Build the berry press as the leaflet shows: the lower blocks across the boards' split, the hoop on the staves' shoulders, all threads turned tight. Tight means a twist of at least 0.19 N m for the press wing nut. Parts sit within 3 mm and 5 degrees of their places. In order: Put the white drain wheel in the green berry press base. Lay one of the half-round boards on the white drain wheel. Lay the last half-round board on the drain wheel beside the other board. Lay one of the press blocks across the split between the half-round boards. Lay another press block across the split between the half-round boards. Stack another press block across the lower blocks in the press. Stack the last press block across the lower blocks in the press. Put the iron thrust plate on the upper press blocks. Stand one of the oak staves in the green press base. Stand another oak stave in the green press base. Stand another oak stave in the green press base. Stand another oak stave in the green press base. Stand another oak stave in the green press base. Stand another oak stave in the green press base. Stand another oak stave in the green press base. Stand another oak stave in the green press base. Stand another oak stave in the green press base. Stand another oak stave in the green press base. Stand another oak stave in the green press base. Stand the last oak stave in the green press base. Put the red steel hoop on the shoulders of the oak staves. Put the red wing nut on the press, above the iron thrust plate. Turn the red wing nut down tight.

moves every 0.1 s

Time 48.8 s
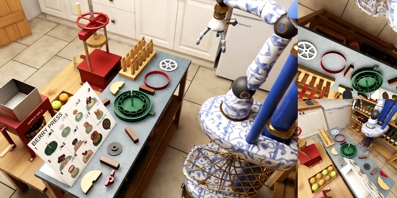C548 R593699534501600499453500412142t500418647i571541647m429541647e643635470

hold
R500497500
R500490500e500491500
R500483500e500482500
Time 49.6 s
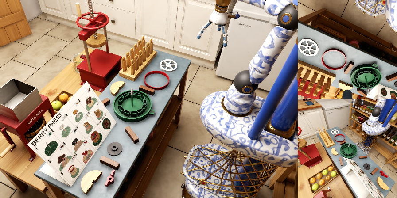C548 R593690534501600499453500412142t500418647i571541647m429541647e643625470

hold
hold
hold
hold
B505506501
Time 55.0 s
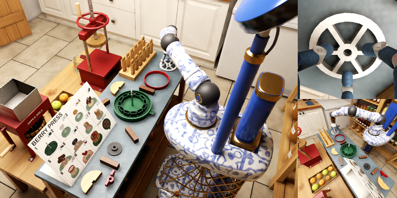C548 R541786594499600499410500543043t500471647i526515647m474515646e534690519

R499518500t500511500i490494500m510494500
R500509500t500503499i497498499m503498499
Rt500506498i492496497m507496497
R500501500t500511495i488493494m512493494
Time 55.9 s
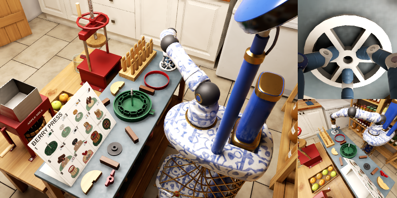C548 R541788593499600499410499543028t500478646i519511646m481511646e534692520

R495465491500499500500e490475488
R487460475e479464476
R477463460t500509496i490493495m510493495
R471468451t500510495i489492494m512492494
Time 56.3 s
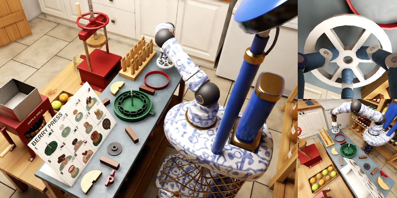C548 R534771581499600500409499542028t500478646i519511646m481511645e526677510

R469474448500499499500t500512495i487491493m513491493
R467478446e477466452
R467478446e481470451
R466477447499499500500e487472451
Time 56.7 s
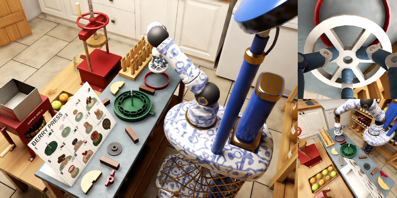C548 R520761557500600501409499541027t500478646i519511646m481511645e517661488

R466477448e492474450
R466477447e496476450
R466478447499499500500e499478451
R466479447
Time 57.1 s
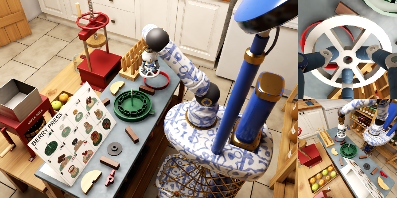C548 R506751534499600501408499539027t500478646i519511645m481511645e515649466

R465481447
R465483446
R466485446499499500500e508490457
R468488449e507495462
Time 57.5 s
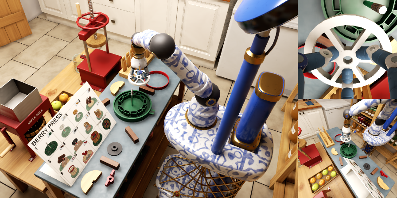C548 R492744510500600501408499538027t500478646i519511645m481511645e519643446

R471493454e506497469
R479500466e503500480
R487506479e499502489
R493506489
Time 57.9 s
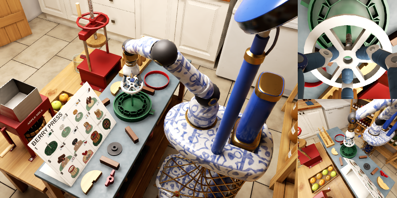C548 R484745497500600501408500538027t500478646i519511645m481511645e521642436

R497503495
R499501498i488490494m512491494
hold
hold
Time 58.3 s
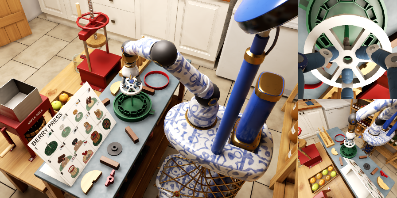C548 R483745496500600500408500538027t500478646i519510646m481511645e520643435

hold
R501501500
R501503500499500500500
R501504500499501499500
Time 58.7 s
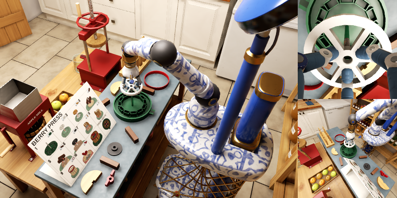C548 R484746496500600499408501538027t500478646i519510646m481511645e520643436

R501505499
R501505499499500499500
R501505500499500499500
R500505500
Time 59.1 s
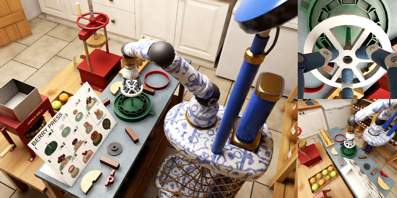C548 R484749496502600498408503539027t500478646i519510646m481511645e518644436

R500505499
R500505500m511490494
R500505500
R500503500
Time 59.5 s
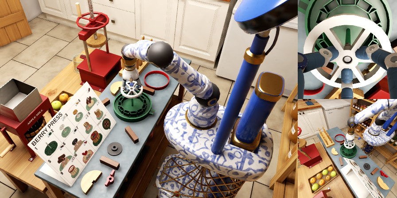C548 R484751495502600498408503539027t500478646i519510646m481510645e517645437

hold
hold
R500510500
R500522500
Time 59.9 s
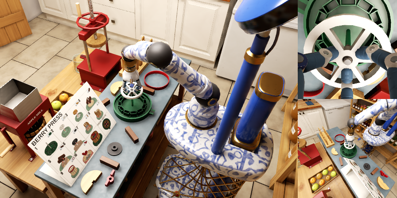C548 R484754495502600498408503539027t500478646i518510646m481510645e516646437

R500531500e485515503
R501535500
R501533500
R500529500
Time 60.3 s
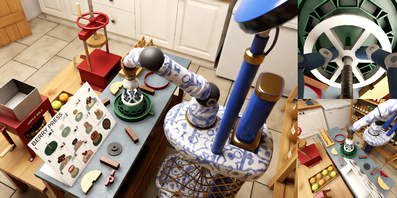C548 R484769495502600498408503539027t500478646i518510646m481510645e510653440

R500522500501500500500
R501514500
R501507500
Rt500511495i492492495m509492496
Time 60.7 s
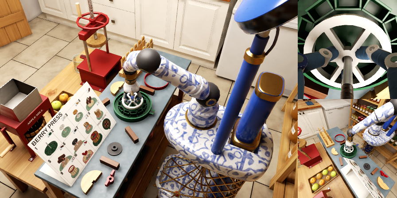C548 R484775495502600499408503539027t500478646i518510646m481510645e507656441

Rt500510495i493493496m507493497
Rt500510496i494494497m506494497
Rt500507497i496495498m505495498
Rt500503499i498498499m502498499
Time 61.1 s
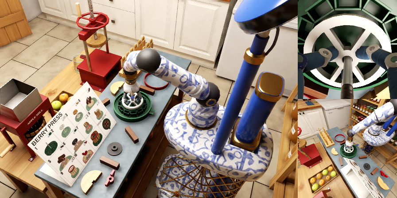C548 R484775495502600499408502539028t500477646i519511646m480510646e507656442

R500498500t500499500i501500500m499500500
Rt500499500i501500500m499500500
R500498500t500498500i502501500m498501500
Rt500498500m498501500
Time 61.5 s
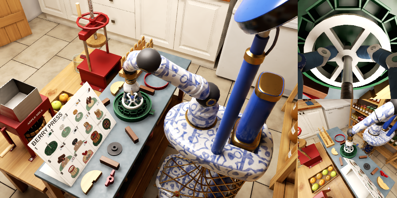C548 R484774495502600499408502539032t500475646i520512646m479511646e507656441

Rt500494500i506503500m495503500
Rm495503500
Ri505503500m496503500
R500498500
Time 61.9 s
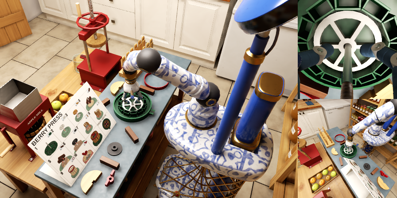C548 R484774495502600499408502539044t500470646i526514646m474514646e507656441

R500490499500498500500t500494500i506504500m494504500
R500481500500495501500t500488500i511506500m490506500e508490495
R496483507500492501500t500484500i514509500m486509500
R490491516500488501500t500482500i516509500m484510500
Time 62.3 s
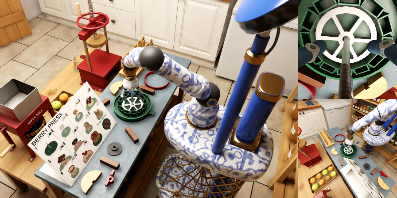C548 R483768497501600499405501530070t500456647i537521646m463521646e509653441

R483497531501480501500t500483500i515509500m484509500
R477500543501471500500i511506500
R472503550500464500500
R469506551500462500500e487527543
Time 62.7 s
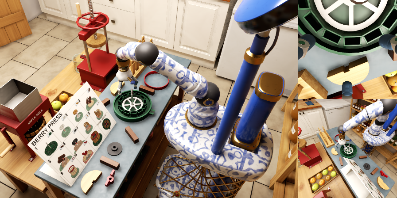C548 R471768516501600499401500484099t500442647i550528646m450528646e505659455

R469508547501465500500e488531539
R470511539501471501500e492530536
R477513529500479501500e494527529
R484513519500487501500
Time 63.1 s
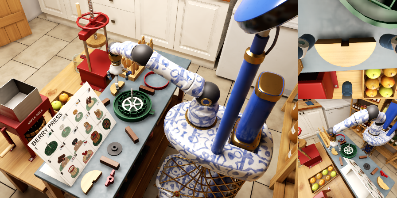C548 R460773531501600499415500448099t500442647i550529646m450529646e500672471

R491508508501494501500
R497503502
R500500500
hold
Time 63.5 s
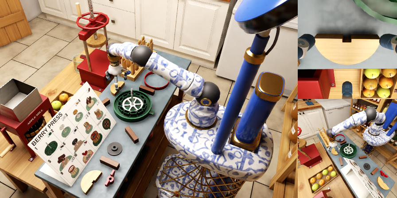C548 R458775533500600500417500445099t500442647i550529646m450529646e500676473

R500502500t500505500i497499500m503499500
R499515500t500510500i492496500m508496500
R499528501t500513500i489494500m511494500
R499528501t500509500i490494500m510494500
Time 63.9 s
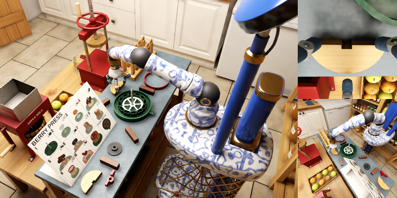C548 R458783533500600500416500445080t500453647i542524646m458524646e499679475

R500518500t500504500i496497500m505497500
R501509500i499499500
Rt500504500i495498500m507496500
R500501500t500505499i493497499m509495499
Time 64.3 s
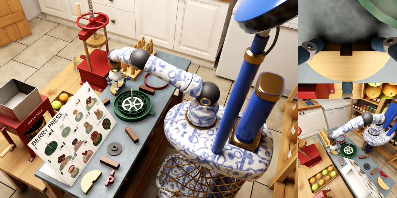C548 R458786533500600500416500445076t500455647i540521646m458524646e498682476

Rt500506499i492497499m510494499
hold
Ri493500499
R500497500
R501484498
R503470493
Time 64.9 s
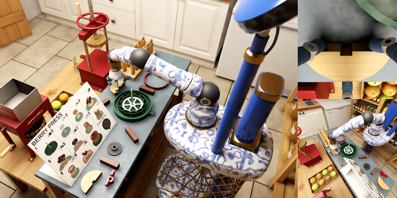C548 R458784533500600500416500445074t500456646i538520646m458524646e499680475

R510464479500499500500e507466477
R517464465500497500500e510458466
R522471456500497500500
R525479453499497500500i494501500
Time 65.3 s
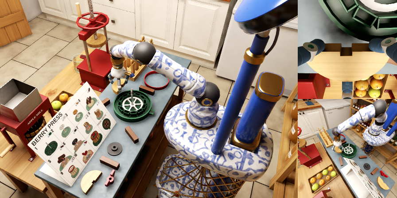C548 R465769519499600501418499443074t500456646i538520646m458524646e504662462

R524486454499497499500
R520493458
R514501468500499499500
R509507480
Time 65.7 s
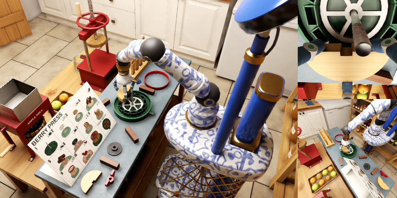C548 R474766502499600501420500440074t500456646i538521646m458524646e511651451

R504506490
R502503495499499499500t500503500i493502499m510493499
hold
hold
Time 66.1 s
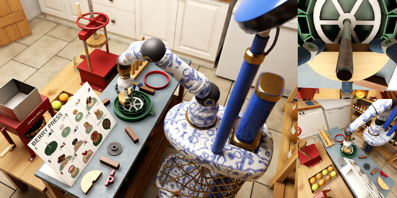C548 R475768499500600500420500439074t500456646i537521646m457524647e511651450

R500500500t500504499i495497499m511495499
hold
hold
R503503498499500496500
